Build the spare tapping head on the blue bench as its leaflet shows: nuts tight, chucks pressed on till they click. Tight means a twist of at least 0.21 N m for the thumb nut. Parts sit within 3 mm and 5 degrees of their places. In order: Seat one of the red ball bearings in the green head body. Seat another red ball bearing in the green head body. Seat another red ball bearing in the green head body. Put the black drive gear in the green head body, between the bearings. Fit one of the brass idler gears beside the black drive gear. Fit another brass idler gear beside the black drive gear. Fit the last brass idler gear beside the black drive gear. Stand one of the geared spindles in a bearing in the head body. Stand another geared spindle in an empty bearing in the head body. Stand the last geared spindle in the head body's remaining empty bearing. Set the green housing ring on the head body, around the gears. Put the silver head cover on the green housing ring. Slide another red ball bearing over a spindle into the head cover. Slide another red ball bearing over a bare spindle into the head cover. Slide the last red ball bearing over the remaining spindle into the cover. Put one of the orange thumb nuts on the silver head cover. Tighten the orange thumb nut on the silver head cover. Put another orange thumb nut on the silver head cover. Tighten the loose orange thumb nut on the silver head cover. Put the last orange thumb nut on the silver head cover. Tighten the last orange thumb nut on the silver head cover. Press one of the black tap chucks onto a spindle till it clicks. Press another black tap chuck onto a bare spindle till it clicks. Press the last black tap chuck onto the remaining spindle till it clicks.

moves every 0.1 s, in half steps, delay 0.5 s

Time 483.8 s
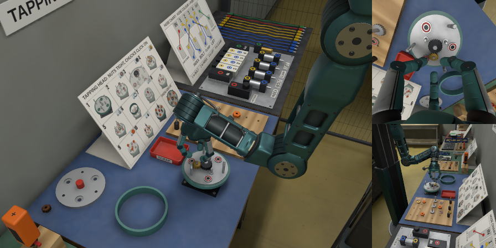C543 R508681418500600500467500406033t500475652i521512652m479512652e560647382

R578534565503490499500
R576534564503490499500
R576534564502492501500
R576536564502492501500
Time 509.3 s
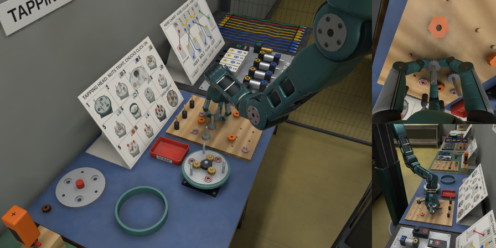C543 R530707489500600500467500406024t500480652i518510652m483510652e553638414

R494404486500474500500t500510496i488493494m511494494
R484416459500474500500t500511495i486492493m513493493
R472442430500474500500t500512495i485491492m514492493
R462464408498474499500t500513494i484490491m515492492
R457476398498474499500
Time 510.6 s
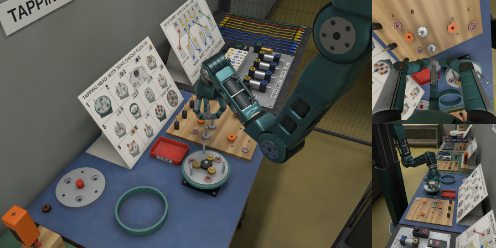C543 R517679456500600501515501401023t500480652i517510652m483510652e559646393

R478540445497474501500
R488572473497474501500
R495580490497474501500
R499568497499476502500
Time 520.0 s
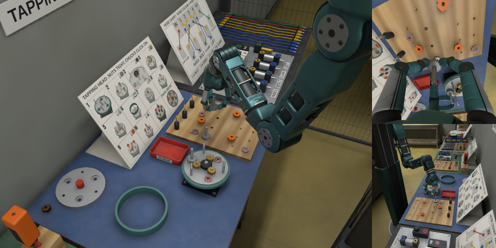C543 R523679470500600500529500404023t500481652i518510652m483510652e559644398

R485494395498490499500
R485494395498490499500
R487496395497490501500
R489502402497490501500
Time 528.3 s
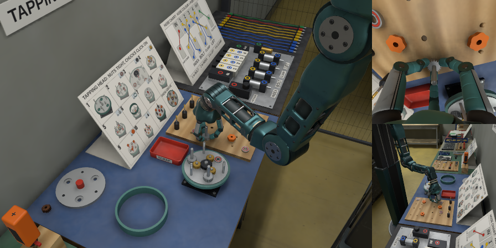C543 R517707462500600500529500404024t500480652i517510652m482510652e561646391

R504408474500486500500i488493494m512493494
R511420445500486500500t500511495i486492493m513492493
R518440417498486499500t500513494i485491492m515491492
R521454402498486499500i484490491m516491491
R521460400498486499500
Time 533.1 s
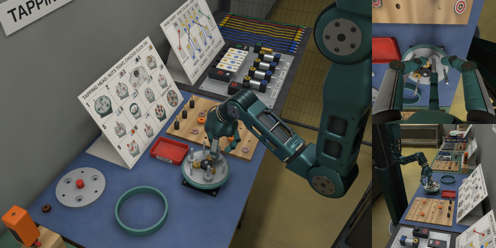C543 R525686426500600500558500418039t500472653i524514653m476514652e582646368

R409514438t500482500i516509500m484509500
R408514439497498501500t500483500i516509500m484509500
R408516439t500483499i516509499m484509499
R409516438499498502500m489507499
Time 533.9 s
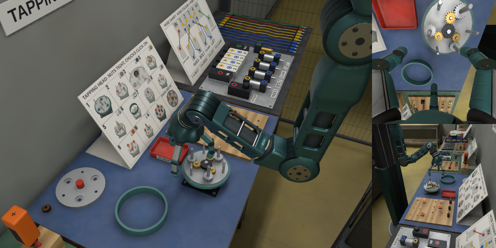C543 R496677407500600500558500418127t500428653i562536653m438536653e565647380

R451528468
R478520485
R495506496
hold
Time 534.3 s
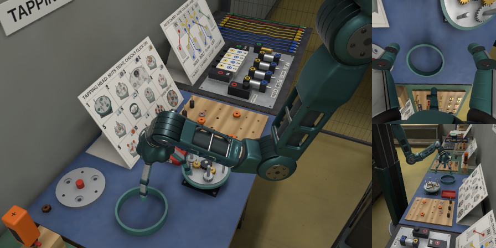C543 R477680393500600500559500419148t500416652i572542652m427542652e549645379

hold
hold
Rt500496498i504502498m496502498
Rt500488493i511506494m489506494
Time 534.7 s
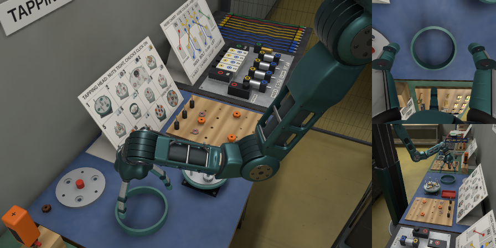C543 R465685386501600501559500419148t500416652i573542653m427542652e540642376

Rt500481487i518510488m483510488
Rt500480486i518510487m482510487
Rt500486489
Rt500495495
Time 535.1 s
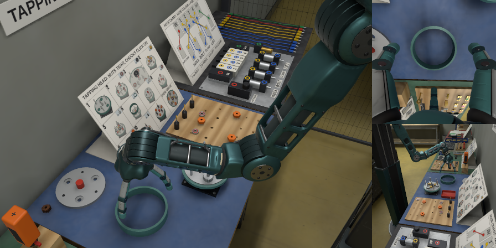C543 R466685386500600500559500419148t500416652i573542653m427542652e540642376

hold
hold
R500512500t500505504i498499501m502499501
R500528500t500505505i496497502m505497503
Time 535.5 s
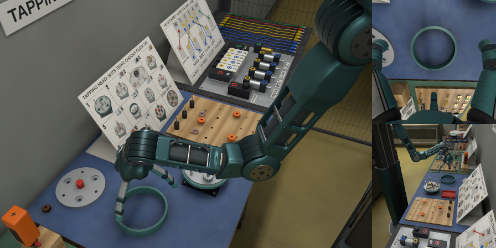C543 R466685386500600500559500419148t500397640i588551643m412551642e540642376

R500546500
R500558500t500503503i496498502m505497503
R502552501t500504503i496498503m504498503
R500538500t500504503i496497503m504498503
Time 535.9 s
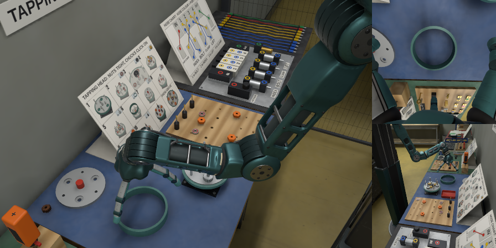C543 R466685386500600500559500419148t500392635i594554638m406554638e540642376

R500520500t500502501i497498502m503498501
Rt500506504i491495505m508495505
Rt500500499i499499501m502499501
Rt500504502i494496504m506496504
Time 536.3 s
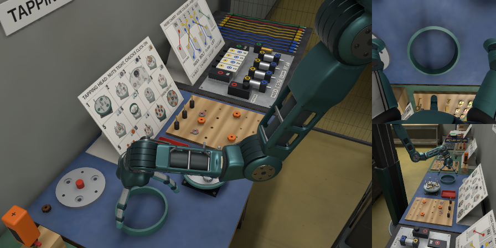C543 R466694386501600501559500419148t500397640i590552640m411552640e541642376

R500502500t500498499i503502498m497502498
R500512500
R498524499i504502498
R498534499m498501499
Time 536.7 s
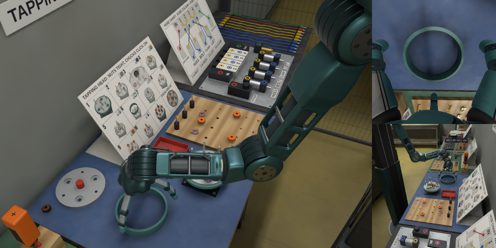C543 R466699386500600501559500419148t500402643i584549644m416548644e542643376

R500536500
R500528500
R500516500
R500506500
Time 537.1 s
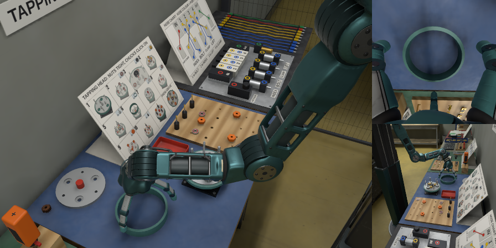C543 R466700386500600500559500419148t500402644i583548644m417548644e542643376

hold
hold
Rt500503502i497498502m502499501
Rt500506504i495497504m503498503
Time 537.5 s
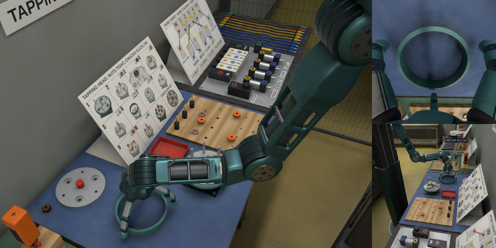C543 R466707386500600500559500419148t500401643i585549644m415549643e541642376

hold
Rt500504503i496498503m503498503
Rt500503502i496498503m504498503
Ri496498503m504497503
Rt500503502i496498503m504497503
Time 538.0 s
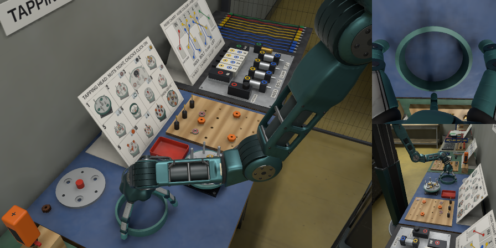C543 R466708386500600500559500419148t500402644i585549644m415549644e541642376

Rt500503502i495497503m504498503
Rt500503502i495497503m504498503
Rt500503502i495497502m504498503
Rt500504502i498499501m505497502
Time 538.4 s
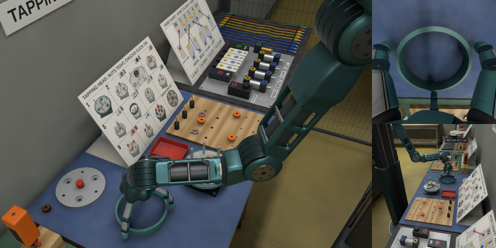C543 R466708386500600500559500419148t500408648i579546648m419547647e541642376

Rt500504502i501500500
Rt500503501m501499501
Rt500508502i487493504m512493504
Rt500517504i473485507m525486507
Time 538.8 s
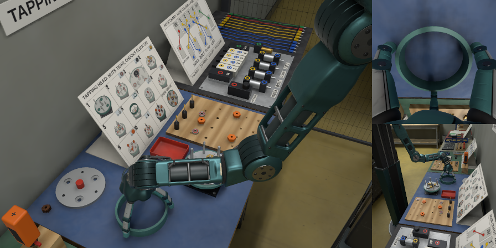C543 R466708386500600500559500419148t500412650i574543652m424544651e541642376

Rt500524505i464479506m536480506
Rt500524505
hold
Ri467481506
hold
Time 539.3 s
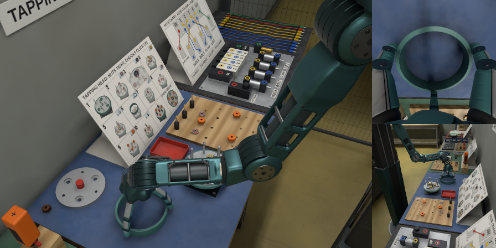C543 R466708386500600500559500420148t500416652i572542653m427542652e541642376

hold
R499474502
R499446502
R498414499
R502394501
R507388504
R517398512m535481506
R542426528m535482506
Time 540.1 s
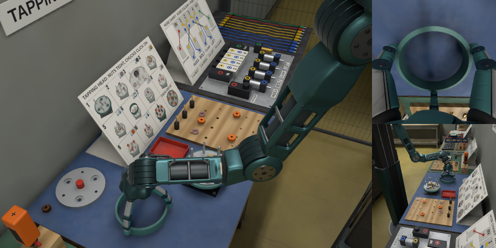C543 R465705386500600501559500420148t500417652i572541653m428542652e542643376

R567454546m535482506
R586476559m535482506
R594484561m535482506
R596488562m535482506
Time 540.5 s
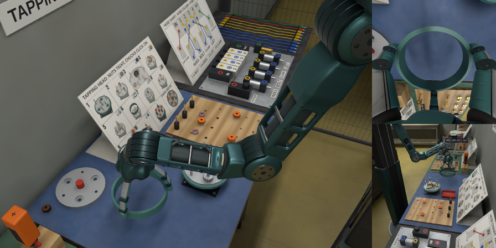C543 R467683386500600500559501419148t500417652i572541653m428542652e541642376

R595488564m535482506
R592488561m535482506
R590490560m535482506
R583500556m535482506
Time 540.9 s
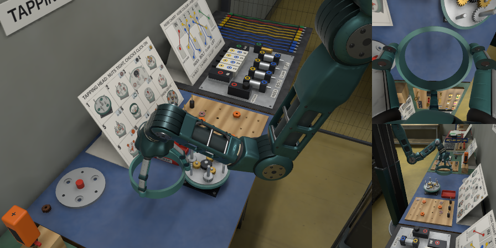C543 R481674396500600500559500420148t500417652i572541653m428542652e549645379

R571518548m535482506
R545552529m535482506
R521580513m535482506
R505586504m535482506
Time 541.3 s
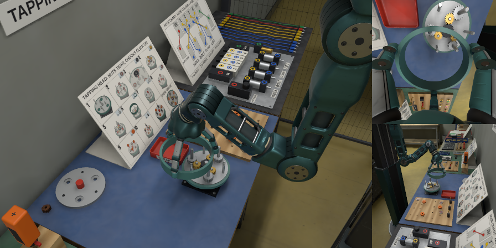C543 R502672410500600500559500420148t500417652i572541653m428542652e565647380

R500570500500500500500t501523505m535482506
R498538499t501523505m535483506
R500512500t501523505m535483506
R500500500t501523505m535483506
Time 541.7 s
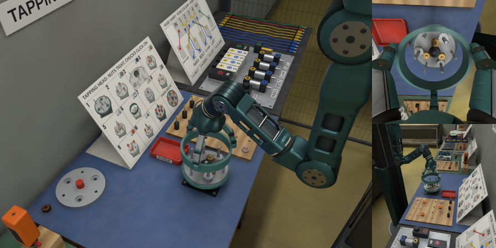C543 R515679418500600500559500420148t500417652i572541653m428542652e577647375

Rt501523505m535483506
Rt501523505m535483506
R503502499501500504500t501523505m535483506
R506506500500500506500t501523505m535483506
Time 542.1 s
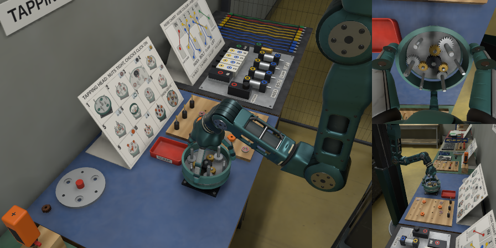C543 R515692419500600500559500420148t500416652i572541653m428542652e581647372

R506510500t501523505m535483506
R502510501t501523505m535483506
R498506499t501523505m535483506
R494502498t501523505m536483506
R494502498t501523505m536483506
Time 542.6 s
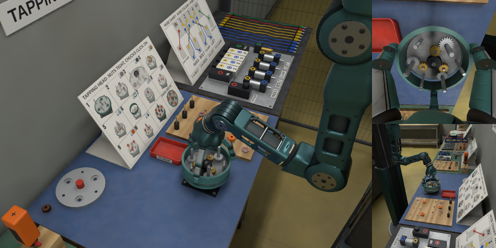C543 R515692419499600500559501420148t500416652i572541653m428542652e582646371

R496500501t501523505m536483506
R498500499t501523505m536483506
R498502499501500498500t501523505m536484506
R498502499499500496500t501523505m536484506
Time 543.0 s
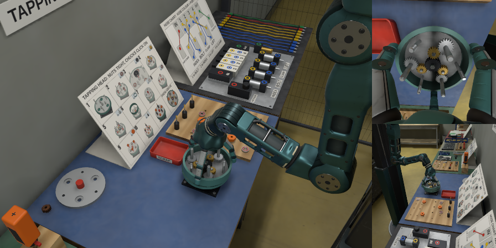C543 R516694419497600500559502419148t500416652i572541653m428542652e583646370

R500502500t501523505m536484506
Rt501523505m536484506
R500500500500500500500t501523505m536484506
Rt501523505m536484506
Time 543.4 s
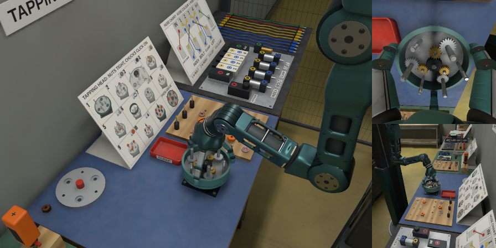C543 R515695419498600500559501420148t500417652i572541653m428542652e583646371

Rt501523505m536484506
R500502500t501517504i475486506m527488506
Rt500506502i492495503m509496503
R500500500t500499500i501500500m499500500
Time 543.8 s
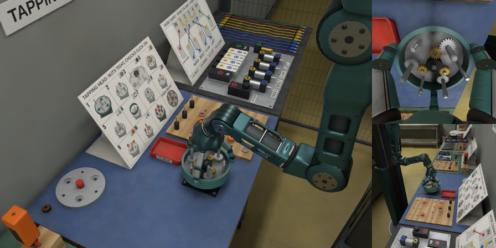C543 R515695419500600500559500419148t500416652i572541653m428542652e582646372

Rt500499500
Rt500499500i501501500m499501500
Rt500499499i501501499m499501499
Rt500495497i504502497m496502497
Rt500491495i507504495m493504495
Rt500494496i506503496m495503496
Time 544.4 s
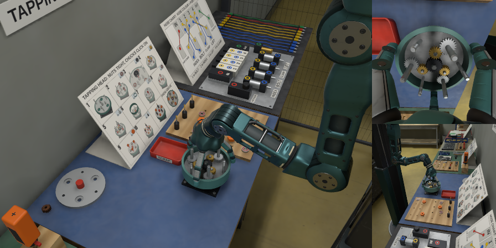C543 R515695419500600500559500420148t500414652i574543652m426543652e582646372

Rt500498498
hold
hold
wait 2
R500478500
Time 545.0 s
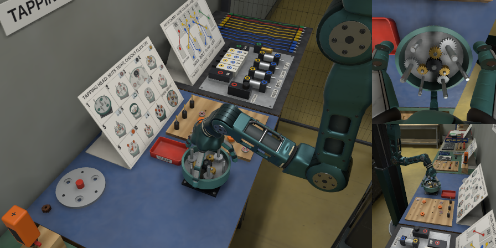C543 R515695419500600500559500420148t500406647i580546648m420546648e582646372

R500450500t500502502i498499502m501500501
R495424496t500508505i493496505m506497504
R483412493t500511505i489494505m509495505
R457422484t500510504i488493504m509495505
R431440474t500507502i490494502m508495503
R413454470i491495500m509495501
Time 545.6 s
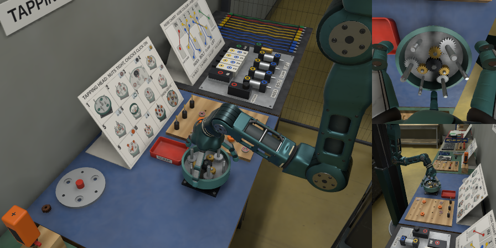C543 R515693419500600500559500419148t500407647i581547647m419547647e582646372

R405462470t500504500i490494500m511494500
R404464472t500505500i490494500m510494500
R405464474t500509500i490494500m510494500
R404464480t500509500i490494500m510494500
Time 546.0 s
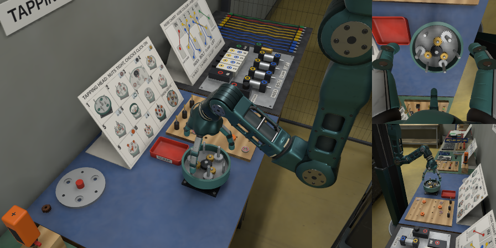C543 R511677417499600500559501420148t500417652i571541652m427542651e575647376

R403462482t500509499i490494500m510494500
R402462486t500508499i490494500m510494500
R401464488t500508500i490494500m510494500
R402464492t500509500i490494500m510494500
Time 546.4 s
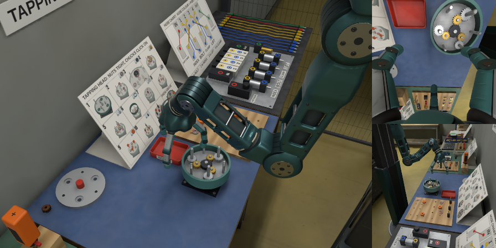C543 R491668410500600500559500419127t500424653i559534653m439535653e555646382

R403464496t500510500i490494500m510494500
R401464500t500510500i490494500m510494500
R403464503t500509500i489494500m511494500
R402462505t500511500i489494500m511494500
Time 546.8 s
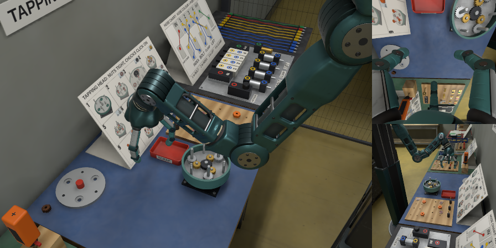C543 R470660406500600500559500420100t500436652i547527653m451528653e534639384

R401464507t500512500i495497500m510494500
R402464511t500512500i496497500m505497500
R405466514t500512500m504498500
R420470515t500506500
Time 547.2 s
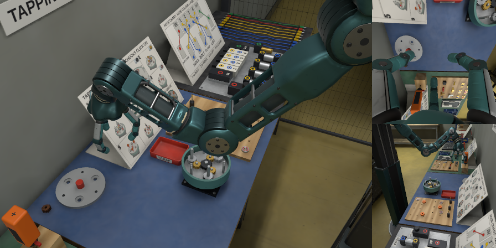C543 R449652405501600500559499419074t500447652i535520653m463521653e515627385

R439478512t500505498i491495497m509495497
R468488509t500502500i499500500m501500500
Rt500503500i497498499m503498499
Rt500509498i491495496m509495496
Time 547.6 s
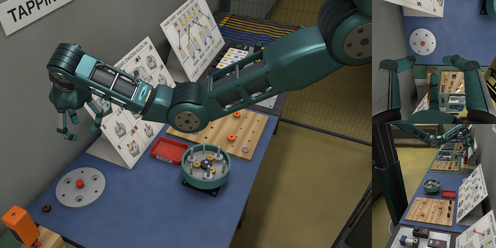C543 R427644407501600500559499420049t500461653i526515653m475515653e499609386

R500500500t500503501i503502501m497502501
Rt500500501
hold
R500506500
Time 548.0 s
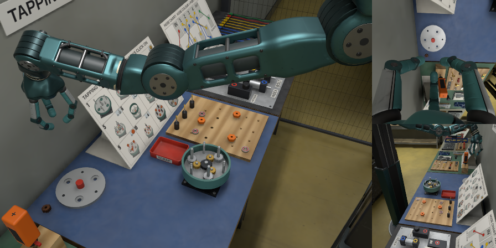C543 R414639409501600500559499420035t500469652i520512651m480512651e490589387

R500514500e500512500
R500524500e500524500
R500534500e500534500
R500540500e500538500
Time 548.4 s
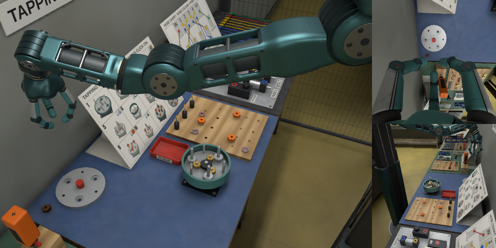C543 R414639409500600500559500419033t500474652i521512652m479512652e490590388

R500550500e500542500
R500548500e500542500
R500542500e500540500
R499538502e500540500
